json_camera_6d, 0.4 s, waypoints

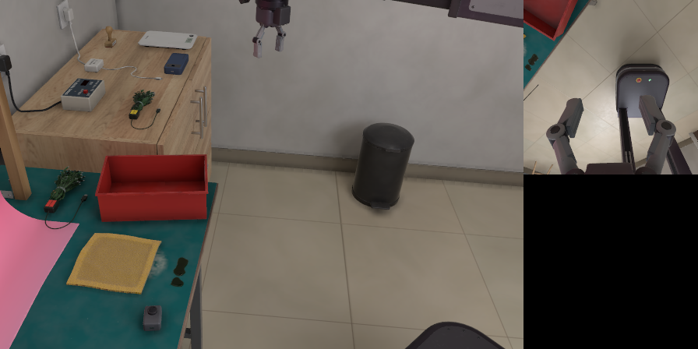R 15 -272 1089, -5 83 56, 72 -36 60, 56. Camera 1531, 6 -82 -57
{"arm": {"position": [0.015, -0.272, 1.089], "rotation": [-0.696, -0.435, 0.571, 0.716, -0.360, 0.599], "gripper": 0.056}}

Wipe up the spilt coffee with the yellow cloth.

{"arm": {"position": [-0.108, -0.216, 0.995], "rotation": [-0.871, -0.317, 0.376, 0.488, -0.469, 0.736], "gripper": 0.035}}
